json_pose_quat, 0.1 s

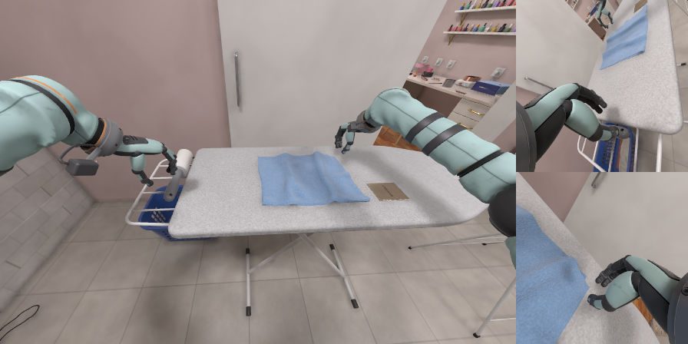R 727 -329 936, 0 0 -100, 100 6 0, 24, tips 13 21 104, 18 56 105, 4 59 105. L 545 195 986, 5 2 -100, -73 68 -2, 38, tips 13 -14 105, 18 -65 106, 4 -63 105. Camera 235 -6 1249, 77 -6 -64, -6 -100 2
{"right": {"position": [0.727, -0.329, 0.936], "rotation": [0.001, 0.684, 0.729, 0.000], "gripper": 0.024, "thumb": [0.013, 0.021, 0.104], "index": [0.018, 0.056, 0.105], "middle": [0.004, 0.059, 0.105]}, "left": {"position": [0.545, 0.195, 0.986], "rotation": [0.027, -0.400, 0.916, 0.000], "gripper": 0.038, "thumb": [0.013, -0.014, 0.105], "index": [0.018, -0.065, 0.106], "middle": [0.004, -0.063, 0.105]}}

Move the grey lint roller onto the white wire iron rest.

{"right": {"position": [0.729, -0.329, 0.923], "rotation": [0.002, 0.685, 0.729, 0.001], "gripper": 0.027, "thumb": [0.013, 0.019, 0.104], "index": [0.018, 0.060, 0.106]}, "left": {"position": [0.524, 0.186, 0.988], "rotation": [0.005, -0.447, 0.894, -0.002], "gripper": 0.030, "thumb": [0.012, -0.018, 0.105], "index": [0.018, -0.060, 0.106], "middle": [0.004, -0.060, 0.105]}}
